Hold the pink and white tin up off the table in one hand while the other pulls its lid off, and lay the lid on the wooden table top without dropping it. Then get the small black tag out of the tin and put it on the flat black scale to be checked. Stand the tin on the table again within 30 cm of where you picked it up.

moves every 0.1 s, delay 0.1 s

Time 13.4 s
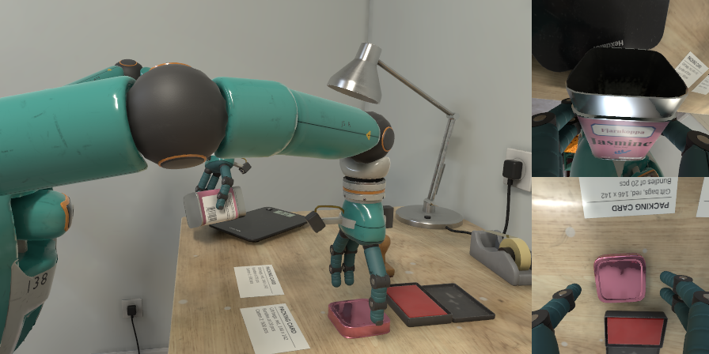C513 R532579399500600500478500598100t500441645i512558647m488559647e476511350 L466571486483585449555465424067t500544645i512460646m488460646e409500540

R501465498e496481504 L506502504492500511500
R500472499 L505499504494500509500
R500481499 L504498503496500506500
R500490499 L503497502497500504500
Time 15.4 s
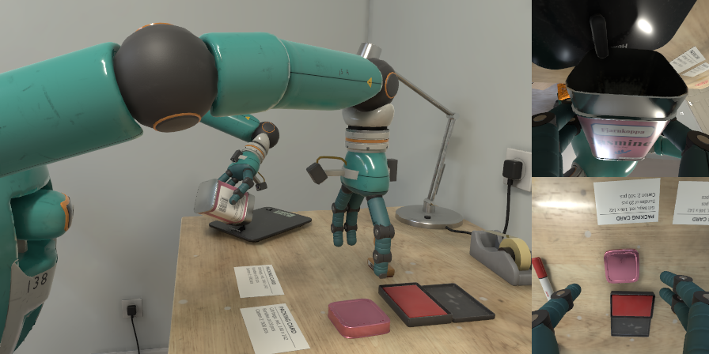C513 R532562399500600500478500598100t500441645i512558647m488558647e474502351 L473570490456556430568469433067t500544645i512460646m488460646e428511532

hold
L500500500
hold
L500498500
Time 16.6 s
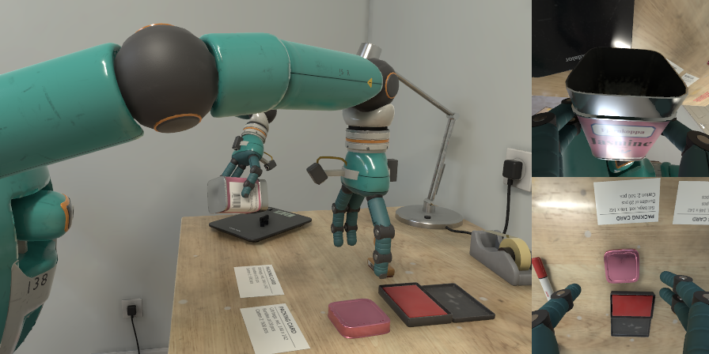C513 R532562398500600500478500598100t500441645i512558647m488558647e474502351 L480564484473576441561466428067t500544645i512460646m488460646e425501532

L514501486511499485500
L513502486511499485500
L513501487512499485500
L513501487512499485500
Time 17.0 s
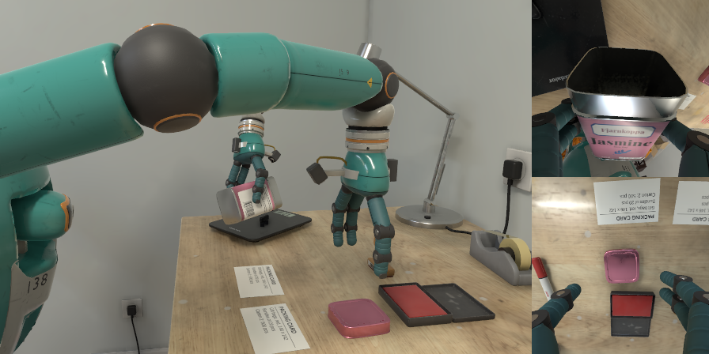C513 R532562398500600500478500598100t500441645i512558647m488558647e474502351 L487566477495590457553466423067t500544645i512460646m488460646e423496531

L514501486511499485500e501483490
L513502487511499485500
L513502487512499485500
L513503487512499485500
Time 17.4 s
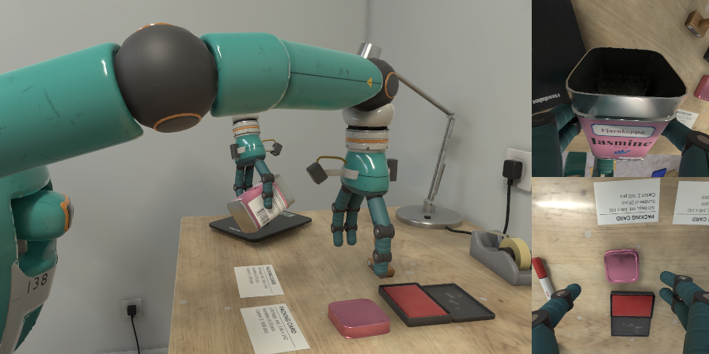C513 R532561399500600500478500598100t500441645i512558647m488558647e474502351 L493567473514595471548468418067t500544645i512460646m488460646e424489527

L513502486512499485500
L512502487512499485500e511487480
L513503487512499485500e513492481
L513503487512498486500e515494479
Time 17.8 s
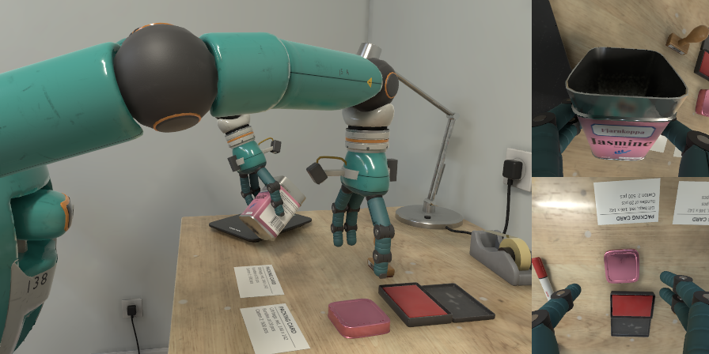C513 R532562398500600500478500598100t500441645i512558647m488558647e474502351 L499568467536593489542473413067t500544645i512460646m488460646e427482519

L513504488512498486500e517494475
L514502488512499485500
L513502488512499485500
L512505488512499485500
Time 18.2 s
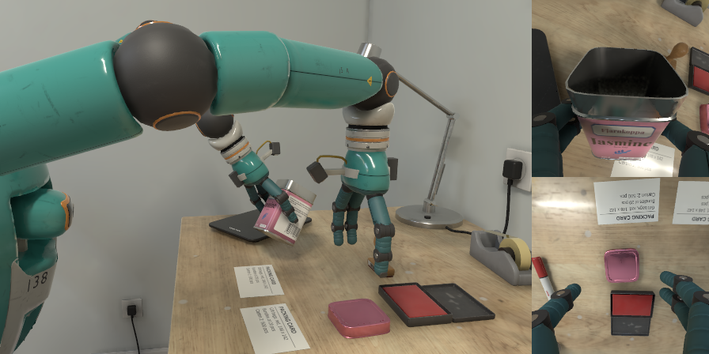C513 R532561398500600500478500598100t500441645i512558647m488558647e474502351 L506570462557582507538481409067t500544645i512460646m488460646e434480508

L514503488513499485500
L514503488513499485500
L513504488512499486500
L513506489512499486500e520513463
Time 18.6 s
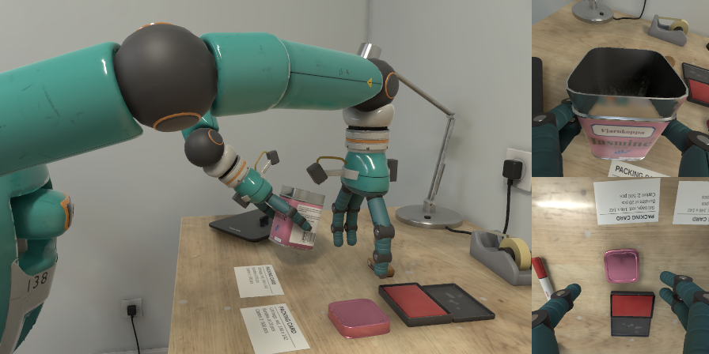C513 R532562399500600500478500598100t500441645i512558647m488558647e474502351 L512571457572567520536489407067t500544645i512460646m488460646e444483496

L513508490512499486500
L511510490511499487500
L507515493508499492500
L504518496504500496500
